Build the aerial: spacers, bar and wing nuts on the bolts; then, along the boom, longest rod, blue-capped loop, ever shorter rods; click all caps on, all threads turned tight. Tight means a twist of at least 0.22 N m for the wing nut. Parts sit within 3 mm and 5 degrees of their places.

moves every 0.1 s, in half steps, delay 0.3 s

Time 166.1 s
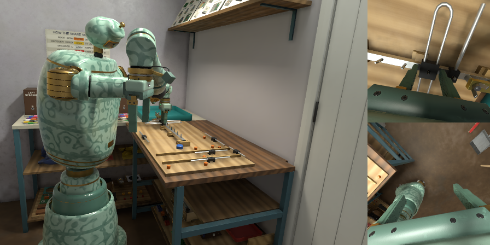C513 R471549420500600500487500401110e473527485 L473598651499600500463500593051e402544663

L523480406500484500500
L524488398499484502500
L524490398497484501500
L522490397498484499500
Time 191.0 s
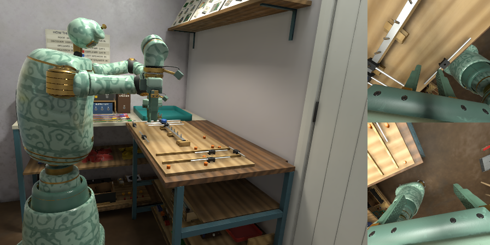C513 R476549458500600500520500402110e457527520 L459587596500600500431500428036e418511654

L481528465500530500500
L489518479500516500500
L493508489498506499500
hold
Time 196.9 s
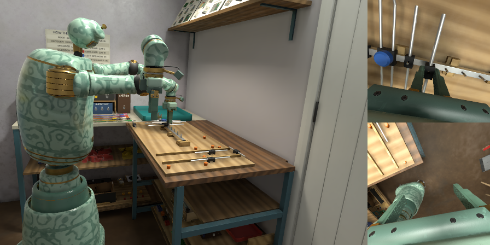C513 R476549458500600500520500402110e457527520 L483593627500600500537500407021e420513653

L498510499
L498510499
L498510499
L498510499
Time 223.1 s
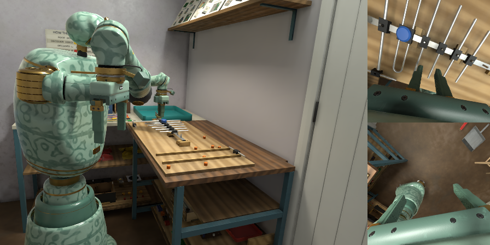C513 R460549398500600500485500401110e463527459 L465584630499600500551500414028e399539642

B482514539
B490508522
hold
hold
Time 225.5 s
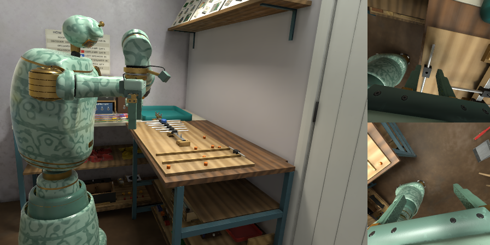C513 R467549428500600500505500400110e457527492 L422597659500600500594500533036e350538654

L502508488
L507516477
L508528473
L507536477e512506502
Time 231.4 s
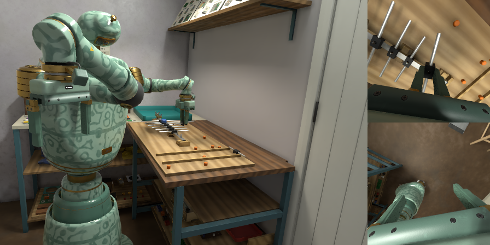C513 R435549382500600500453500412110e459527442 L504586594500600500565500424021e447539637

L487506495500518500500
L494500498500506500500
hold
hold
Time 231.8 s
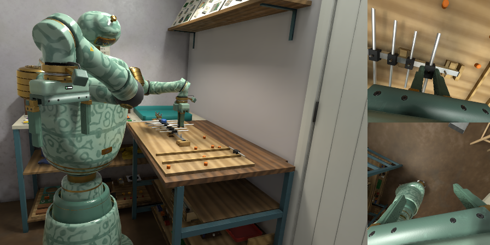C513 R435549382500600500453500412110e459527442 L500588592500600500540500408021e444542636

L500500500
L498504499
L494506498
L493506497
L493508497
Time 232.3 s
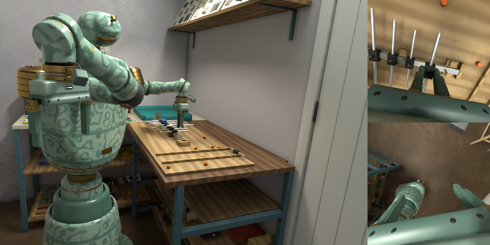C513 R435549382500600500453500412110e459527442 L500588592500600500537500407021e443542636

L494508498
L494508498500502500500
L493506495
L493506495
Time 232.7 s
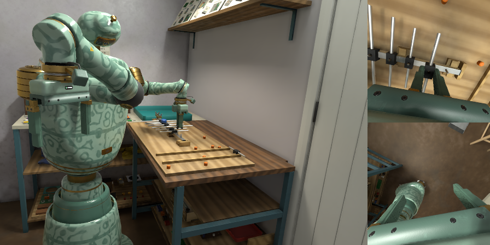C513 R435549382500600500453500412110e459527442 L498590591500600500538500407021e442543636

L494508498e497510497
L494508498499500502500
L494508498
L496510499
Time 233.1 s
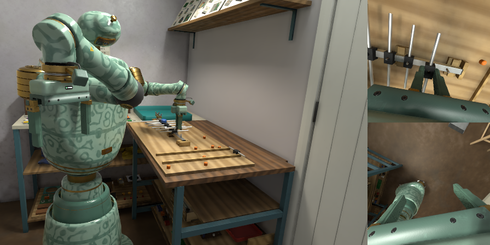C513 R435549382500600500453500412110e459527442 L497592590500600500537500407021e442543636

L498510499
L500508500
L500508500
L500510500
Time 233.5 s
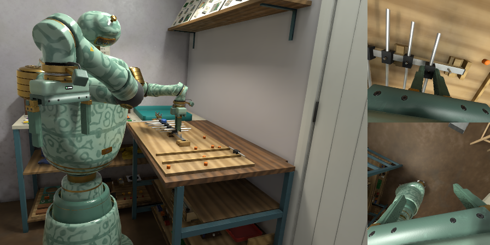C513 R435549382500600500453500412110e459527442 L496594590499600500537500407021e441545636

L497510501
L497510501
L500508500e499510497
L500508500e499512497
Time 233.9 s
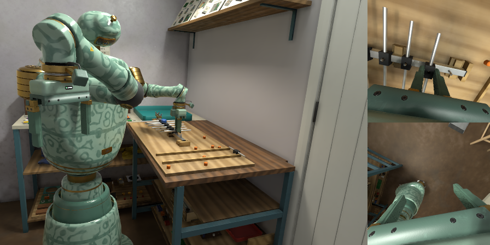C513 R435549382500600500453500412110e459527442 L497596590499600500537500407021e441545636

L498510499
L498510499
L500508500
L498510499
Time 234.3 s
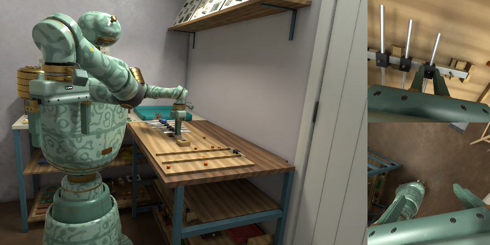C513 R435549382500600500453500412110e459527442 L496598590499600500537500407021e440547635

hold
L500500500
hold
hold
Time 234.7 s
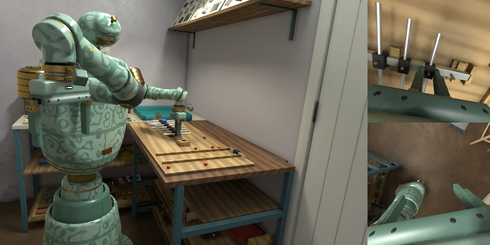C513 R435549382500600500453500412110e459527442 L496601590499600500537500407021e440548635

hold
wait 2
L498500499500500500510
L498500499500500500507
L500498500
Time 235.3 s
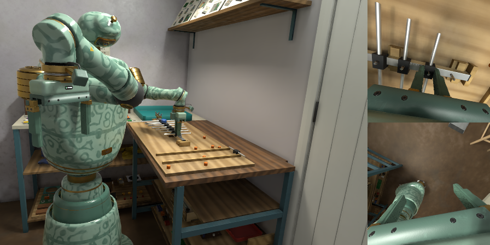C513 R435549382500600500453500412110e459527442 L497601590499600500537500407021e440548635

L500482500
L503464499500504500508
L520454486500516500500
L540452473500530500500e569472498
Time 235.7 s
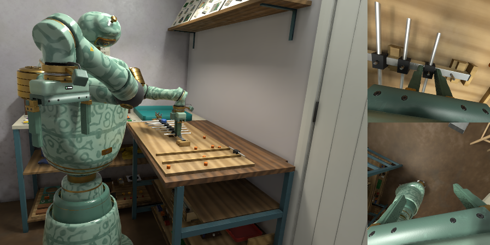C513 R435549382500600500453500412110e459527442 L497600590499600500537500407028e440548635

L558464460500538500500e589474491
L569478453501540498500e598468484
L572486450501542498500e598460477
L573488449500542500500e594448473
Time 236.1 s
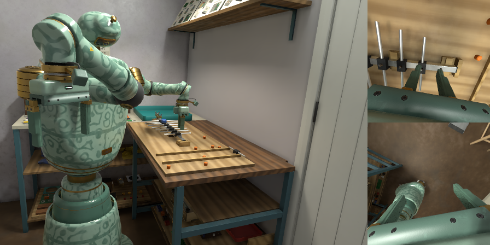C513 R435549382500600500453500412110e459527442 L503591586499600500522500402036e448542636

L573488449500540500500
L572488450499540497500
L572488450499542497500
L572490450498542499500
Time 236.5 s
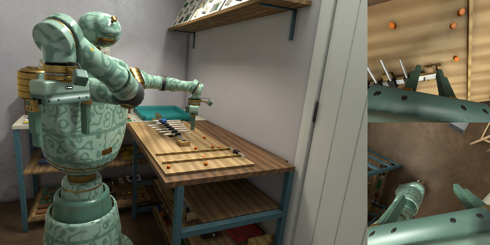C513 R435549382500600500453500412110e459527442 L518588575499600501491500400036e470533631

L573490449498542499500
L575490449499542497500
L575490449499542497500
L574492451499540497500
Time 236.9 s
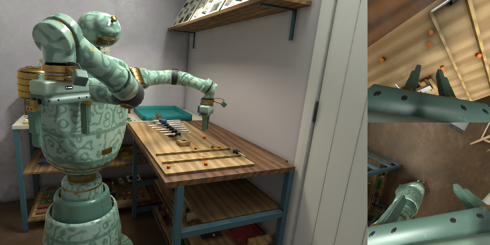C513 R435549382500600500453500412110e459527442 L532585566499600500465500406036e487522621

L572500450499540497500
L572510450499542497500
L572522452501542498500
L568532455501540498500
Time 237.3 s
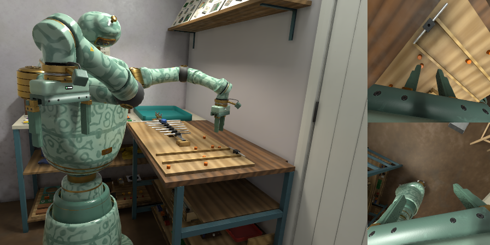C513 R435549382500600500453500412110e459527442 L551583554499600500435500424036e500516607

L560538461499538497500
L553540467499536497500
L542536475499526497500
L528530483499516497500
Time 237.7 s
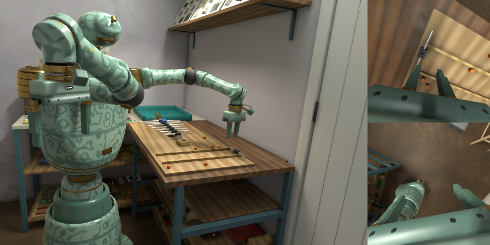C513 R435549382500600500453500412110e459527442 L564588544499600500417499444036e510518589

L515516493499508497500
hold
L501500503501500498500
hold
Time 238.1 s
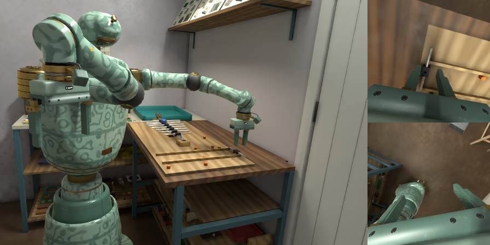C513 R435549382500600500453500412110e459527442 L574596538499600499407499463036e514525577

L499500502
L496504511
L491512524501502498500
L489524528502504501500
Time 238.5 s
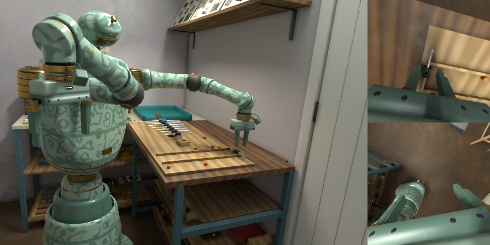C513 R435549382500600500453500412110e459527442 L574596538500600500407500464036e515525576

L489534528
L492534516
L495528507
L499518502
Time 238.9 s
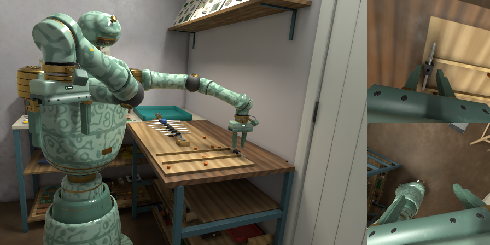C513 R435549382500600500453500412110e459527442 L572600543500600500406500465036e514526580

L500510500
hold
hold
L498498499501500498464
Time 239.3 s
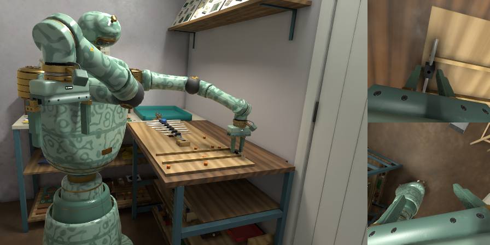C513 R435549382500600500453500412110e459527442 L572605544500600501406500465036e513529581

hold
hold
hold
hold
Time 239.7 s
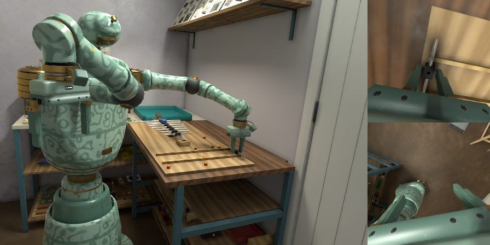C513 R435549382500600500453500412110e459527442 L572606544500600501406500465022e513529581

hold
L499480502500504500500
L495462502500508500500
L479448509500520500500
L461444519499534502500
L443454527499544502500
